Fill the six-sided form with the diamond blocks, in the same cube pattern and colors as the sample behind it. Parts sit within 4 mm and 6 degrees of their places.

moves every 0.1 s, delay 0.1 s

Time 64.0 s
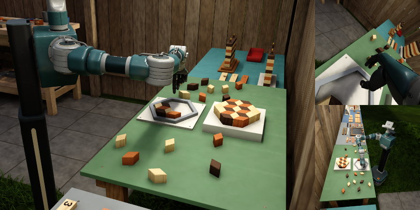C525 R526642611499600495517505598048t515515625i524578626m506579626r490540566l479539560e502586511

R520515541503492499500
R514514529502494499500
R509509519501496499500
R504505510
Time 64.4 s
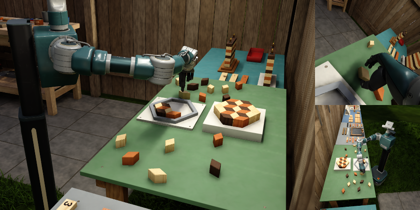C525 R536648629500600500505500600048t515515625i524578626m506579626r490540566l479539560e503592530

hold
hold
hold
R498507500t500506500i500494500m500494500
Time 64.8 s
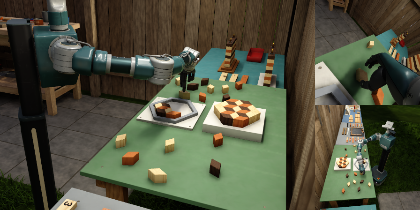C525 R537649631500600500504500600048t515515625i524578626m506579626r490540566l479539560e502594534

R498515500t500511500i500489500m500489500
R498517499500501500500t500505499i500497499m500498499r500500499l500500499
R499512500t500501500i500498500m500498500r499500500l500501500
R499506500t500499500i500497500m500496500r499500500
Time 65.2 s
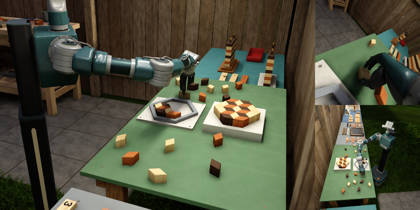C525 R537654631500600500504500600033t515523624i524570626m506571625r490540566l479539560e502596534

Rt500503500m500496500r500500499
Rt501509499i499495499m500496499r500500497l500500498
Rt501513497i499495498m500496498
R498496500m500495498r500500497l501500497
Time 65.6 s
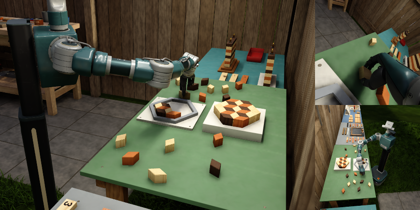C525 R537655631500600500505500600032t515523624i524569626m506569625r490540565l479540559e502597534

R498491500i499493498m500494498r500500497
R499483501t501511498i499493499l501501498e501491500
R498477500r500500497l500500498e502485498
R494472495500505500500l500500498
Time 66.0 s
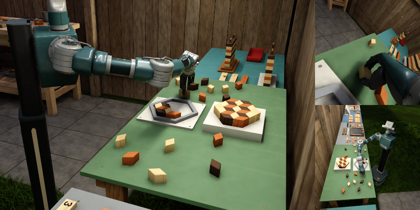C525 R537652631500600500505500600030t515524624i524569625m507569625r490540561l479540556e502595533

R488471488500512500500r500501497l500500498
R481474480500521500500
R474479473499528500500r500501498l500501498e500478461
R469486469499533500500
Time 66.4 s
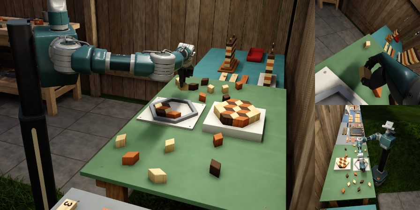C525 R533641626501600501520499598030t515524624i524568625m507569625r490541558l478540553e503586525

R467492467500536500500
R467497466500538501500r500501499l500501499
R467500465500539501500
R467502465500538500500
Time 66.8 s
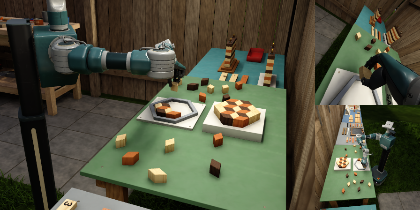C525 R521637613501600500563499577030t515524624i524568625m507569625r490541557l478541552e502581511

R467504466500538500500r500501499
R471506470499534500500e501514501
R476508475499528501500e501513504
R482509482499520501500e501508504
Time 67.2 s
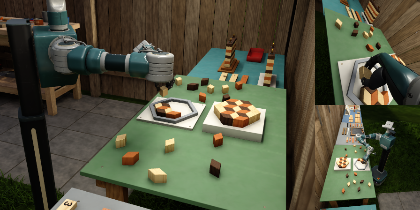C525 R508638599501600502593498536030t515524624i524568625m507569625r490543556l478542551e502583508

R488508488499513501500e500500506
R492507494499507500500e501499503
hold
hold
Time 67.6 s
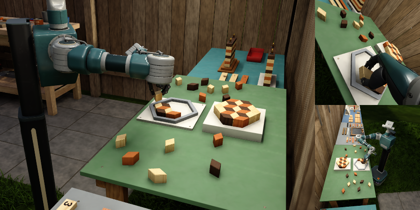C525 R503641593501600501599499516030t515524624i524568625m507569625r490543556l478542551e502585510

R499498501499500501500
R499500501
hold
hold
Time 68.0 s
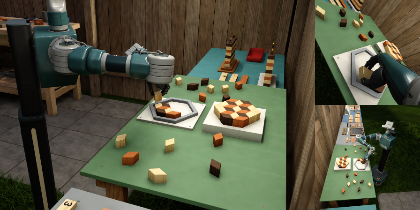C525 R503642593500600501599500515030t515524624i524568625m507569625r490543556l478542551e502585510

hold
R498507501
R498514500501500500500
R498515498
R498512495
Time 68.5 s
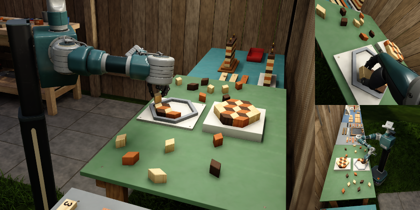C525 R503644593500600501599500515030t515524624i524568625m507569625r490543556l478542551e502586510

R498511497
R497511499t500512498i500494499
R497511500
R497510500
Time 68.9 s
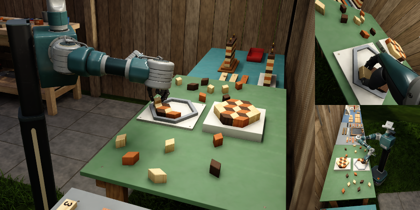C525 R502649592500600501599500515030t515523624i524568625m507569625r490543556l478542551e501589509

R498506500
hold
hold
Rt500508498i499495499m499496499
R498501501t500503500i500498500m500499500
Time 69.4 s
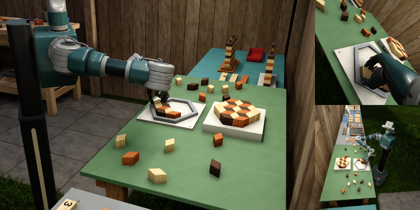C525 R502652592500600501599500515030t515524624i524569626m507569625r490543556l478542551e501591509

Rt500499500i500501500m500501500
R498500500t500499500i500501500
R499496500t500498500i500502500m500501500
R499491500t500497500i500502500m500502500
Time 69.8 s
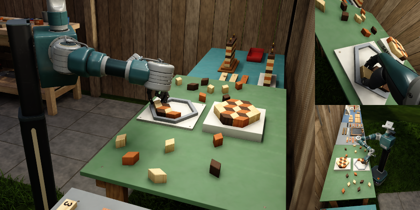C525 R502652592500600501599500515033t515523625i524571626m506571625r490543556l478542551e501591509

R499484501t500495500i500506500m500505500r500499501l500499501
R500479498500499500500t500493500i500508500m500508500r500497503l500500503e500485494
R508481487500498500500m500506500r500498506l500499504
R518488472500496500500i499502500
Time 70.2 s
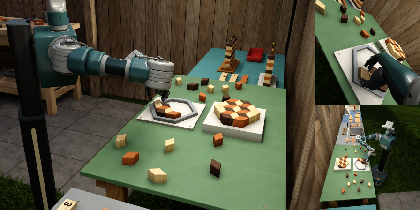C525 R502647592500600501599500516044t514518625i524577626m507576625r490541557l478541553e501588508

R526493455500495500500r500500503l501498504
R529492443500494500500r500500502e469489430
R528492436499493500500r500500502l501499503e459488427
R524493433499493500500r500500502
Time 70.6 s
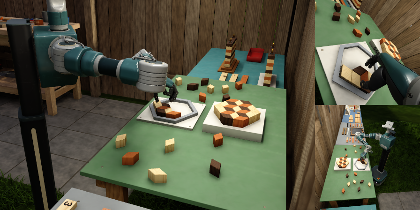C525 R512643575500600501597500522049t514515625i523579626m507579625r490540562l478539557e494584486

R520496431500493499500r500500502
R516500429500494499500r500500502l500500501
R512502428500494500500
R508503427499494500500
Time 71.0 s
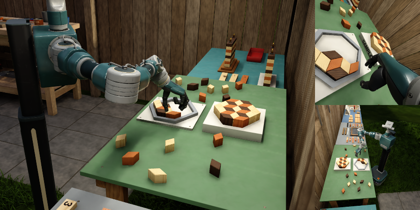C525 R521641546500600501595500532049t514515625i523579626m507579625r490540565l479539559e471582460

R502504427499494499500
R498504427500494499500
R493504427500493500500e437500480
R490504427499493500500e442501486
